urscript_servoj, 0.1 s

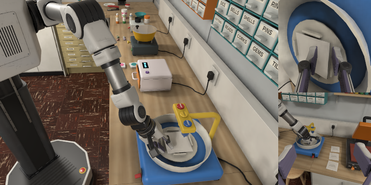R joints 162 55 117 61 -40 37, 545 -282 471, 54 84 -7, 84 -53 9, 96. L joints 106 -12 71 116 28 23, 730 227 103, 42 39 -82, -58 -58 -57, 26. Torso joints 788. Camera 911 -186 709, -47 62 -63, 78 62 3
servoj([2.8226, 0.9639, 2.0479, 1.0631, -0.7014, 0.6423]) # right
rq_move(0) # right
servoj([1.8514, -0.2072, 1.2380, 2.0201, 0.4814, 0.4085]) # left
rq_move(186) # left
set_torso([0.788])

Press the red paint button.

servoj([2.8255, 0.9683, 2.0494, 1.0584, -0.6983, 0.6448]) # right
servoj([1.9515, -0.2321, 1.3665, 1.9103, 0.4730, 0.5276]) # left
rq_move(255) # left
